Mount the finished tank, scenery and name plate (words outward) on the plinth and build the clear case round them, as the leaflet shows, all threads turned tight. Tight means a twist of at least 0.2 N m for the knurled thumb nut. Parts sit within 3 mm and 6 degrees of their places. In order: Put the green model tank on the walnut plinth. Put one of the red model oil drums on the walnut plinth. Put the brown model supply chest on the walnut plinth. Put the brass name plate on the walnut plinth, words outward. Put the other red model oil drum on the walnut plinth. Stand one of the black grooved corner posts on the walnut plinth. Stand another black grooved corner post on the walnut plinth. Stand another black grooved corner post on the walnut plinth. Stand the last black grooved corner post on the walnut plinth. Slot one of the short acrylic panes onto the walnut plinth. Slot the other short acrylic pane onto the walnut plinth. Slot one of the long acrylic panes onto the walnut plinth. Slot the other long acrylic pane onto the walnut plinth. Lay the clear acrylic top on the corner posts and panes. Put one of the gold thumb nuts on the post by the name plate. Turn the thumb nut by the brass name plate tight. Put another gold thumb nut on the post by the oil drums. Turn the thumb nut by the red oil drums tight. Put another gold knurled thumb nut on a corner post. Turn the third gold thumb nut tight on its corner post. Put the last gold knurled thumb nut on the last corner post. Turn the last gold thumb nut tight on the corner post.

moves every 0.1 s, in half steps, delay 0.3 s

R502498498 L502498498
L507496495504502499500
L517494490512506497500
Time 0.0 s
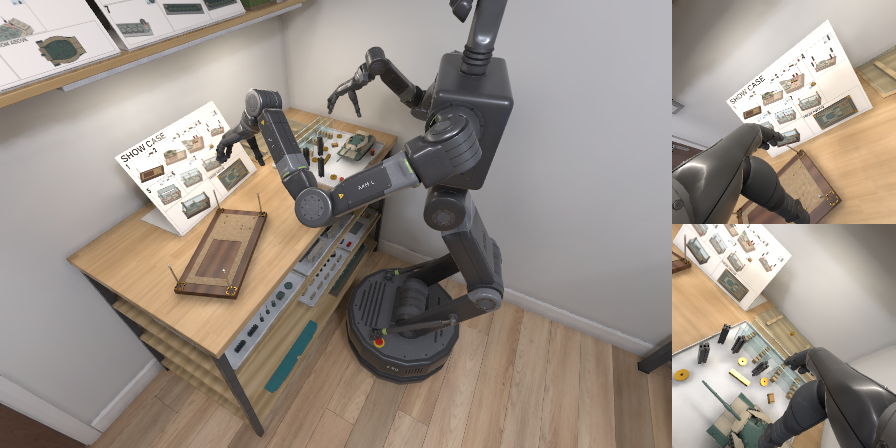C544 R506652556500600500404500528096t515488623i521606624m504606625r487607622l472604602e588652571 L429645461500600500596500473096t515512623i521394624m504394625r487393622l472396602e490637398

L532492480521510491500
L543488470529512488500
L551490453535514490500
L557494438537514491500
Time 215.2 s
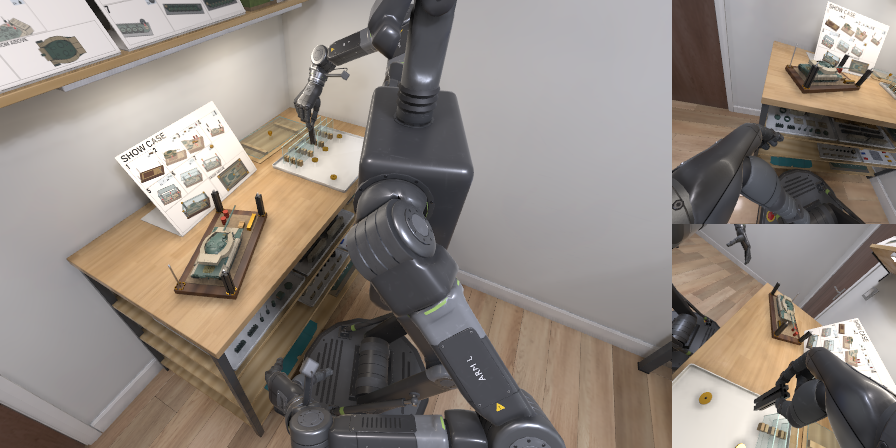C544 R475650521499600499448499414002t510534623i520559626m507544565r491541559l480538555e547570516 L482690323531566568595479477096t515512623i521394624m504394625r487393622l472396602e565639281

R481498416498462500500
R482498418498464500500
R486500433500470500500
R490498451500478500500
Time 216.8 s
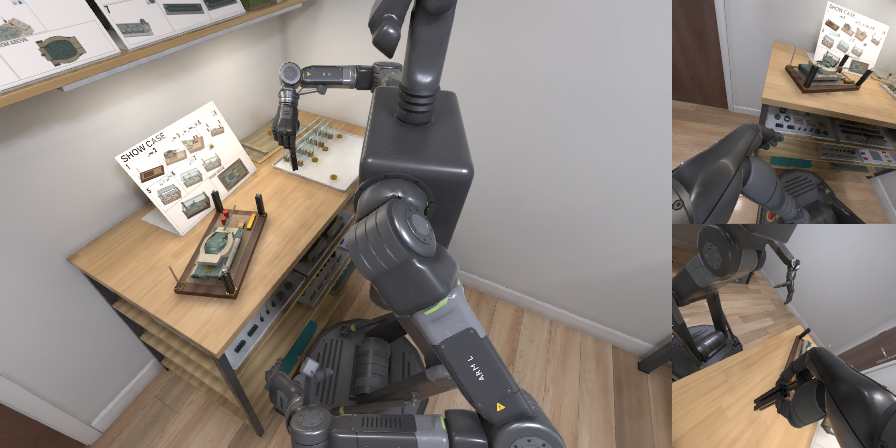C544 R462650480499600497490497400002t510534623i520559626m507544565r491541559l480538555e536608517 L482690324531566568595479477096t515512623i521394624m504394625r487393622l472396602e565639281

R432500408498506502500
R430500410
R430498410498504502500
R430498408498506502500
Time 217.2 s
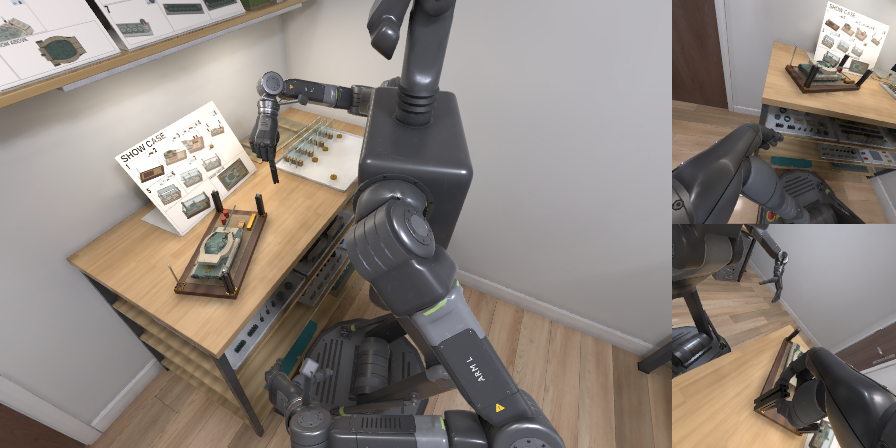C544 R448650461498600497487497401002t510534623i520559626m507544565r491541559l480538555e518622510 L482690323531566568595479477096t515512623i521394624m504394625r487393622l472396602e565639281

R432500408
R434500410498504502500
R432498410498504502500
R432498410498506502500
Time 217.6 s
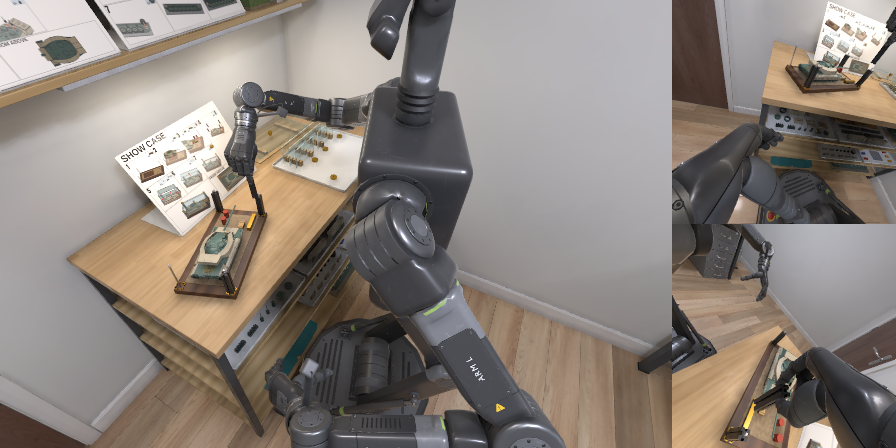C544 R433650441498600496483496402002t510534623i520559626m507544565r491541559l480538555e496629498 L482690323531566568595479477096t515512623i521394624m504394625r487393622l472396602e565639281

R432500410498506502500
R432500410498506502500
R432498410
R432498410498504502500
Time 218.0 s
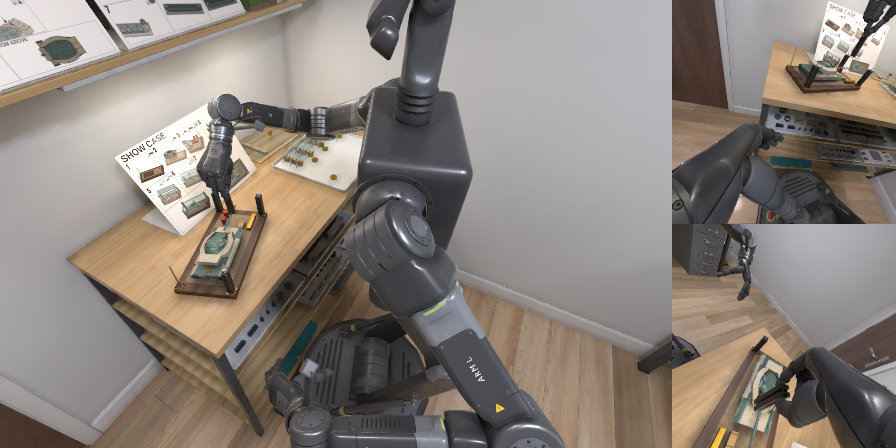C544 R420650422497600495480495402002t510534623i520559626m507544565r491541559l480538555e482630484 L482690323531566568595479477096t515512623i521394624m504394625r487393622l472396602e565639281

R432500410498506502500
R433500414498506502500
R432498412498506502500
R437500417
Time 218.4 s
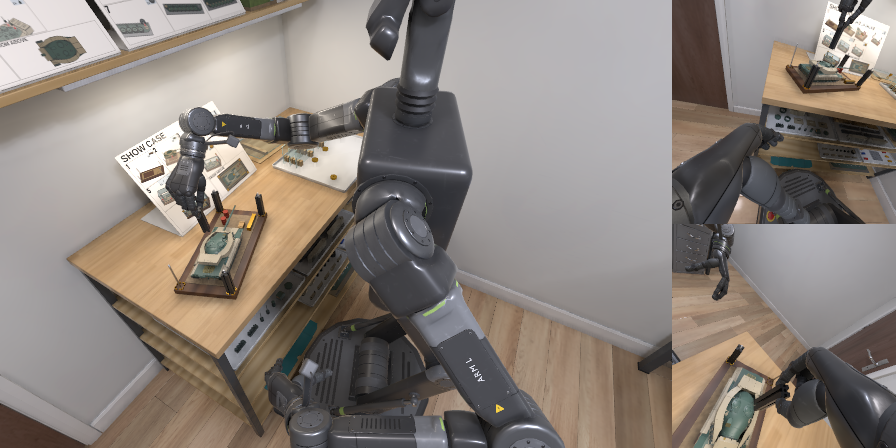C544 R406649404496600495477494403002t510534623i520559626m507544565r491541559l480538555e469627468 L482690323531566569595479477096t515512623i521394624m504394625r487393622l472396602e565639281

R452508436498504502500
R469516462
R484514486
hold
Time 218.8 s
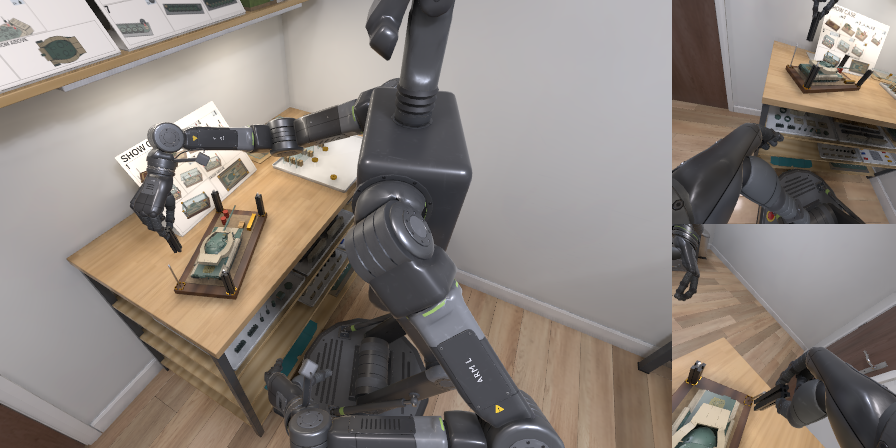C544 R395650388496600495475494404002t510534623i520559626m507544565r491541559l480538555e462623454 L482690323531566569595479477096t515512623i521394624m504394625r487393622l472396602e565639281

hold
hold
hold
hold
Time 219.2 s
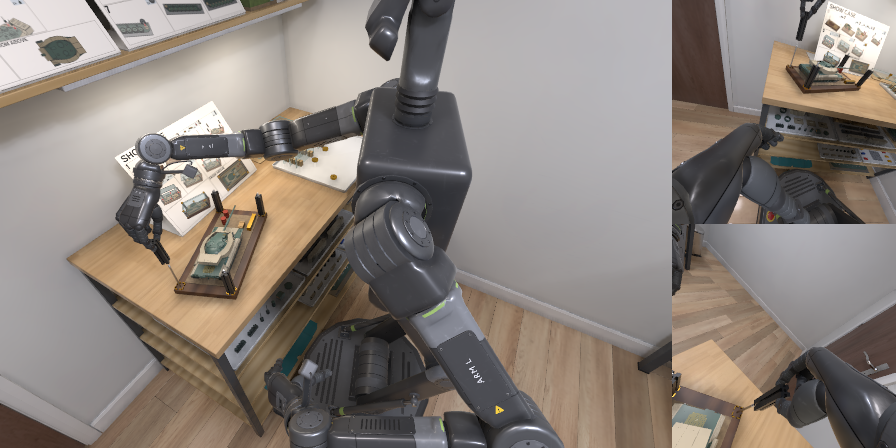C544 R390652382495600494473493404002t510534623i520559626m507544565r491541559l480538555e460621448 L482690323531566569595479477096t515512623i521394624m504394625r487393622l472396602e565639281

hold
R502500504
hold
R502500504
hold
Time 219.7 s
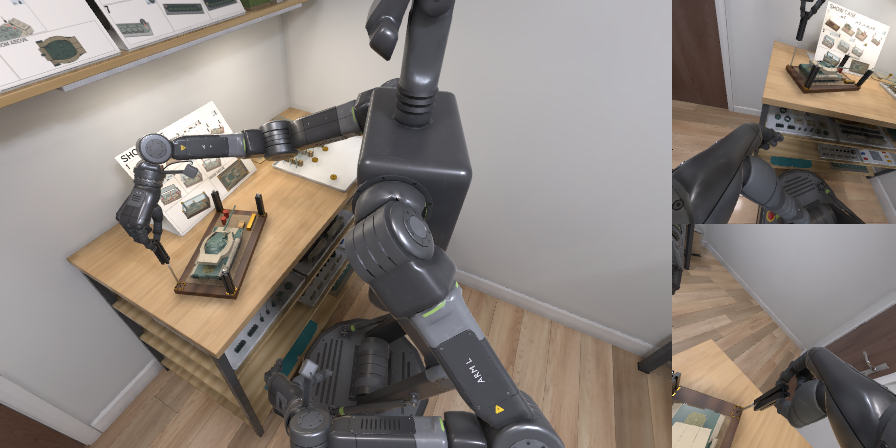C544 R390652382495600494473493404002t510534623i520559626m507544565r491541559l480538555e460621449 L482690323531566569595479477096t515512623i521394624m504394625r487393622l472396602e565639281

hold
hold
R500498502498508500500
R502502504494522501500e514526512
R504504503492532501500
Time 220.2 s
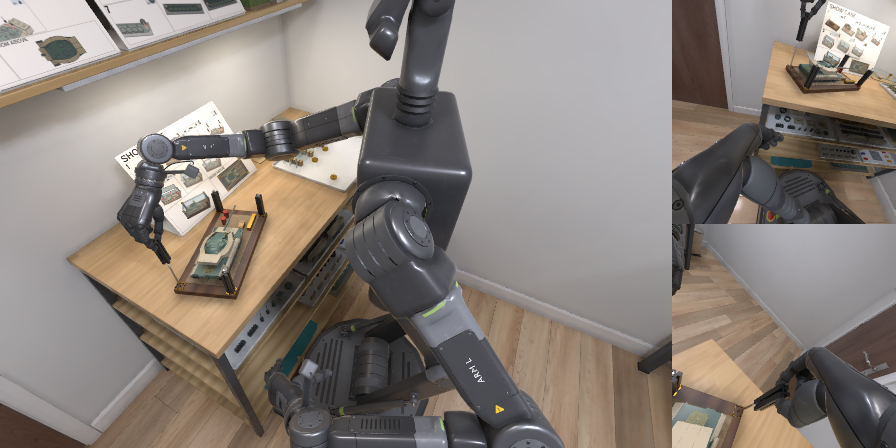C544 R391652383495600494473493404002t510534623i520559626m507544565r491541559l480538555e460622449 L482690323531566569595479477096t515512623i521394624m504394625r487393622l472396602e565639281

R506504503490536501500
R504504503492530503500
R502508504
R500510502
